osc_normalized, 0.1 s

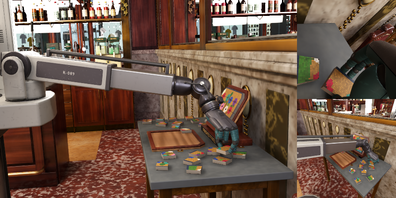R 760 -298 51, 1 0 -100, 41 -91 0, 38, tips 16 18 122, 24 72 123, 6 71 123, -8 28 68, -16 30 59. Base. Camera 319 -1303 410, 16 97 -16, 98 -17 -4

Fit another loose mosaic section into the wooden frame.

[-0.084, 0.148, 0.000, -0.002, -0.002, 0.113, 0.50, 0.000, 0.000, 0.000, 0.000, 0.000, 0.000, 0.000, 0.000, 0.000, 0.000, 0.000, 0.000, 0.000, 0.000, 0.000, 0.000, 0.000, 0.000]
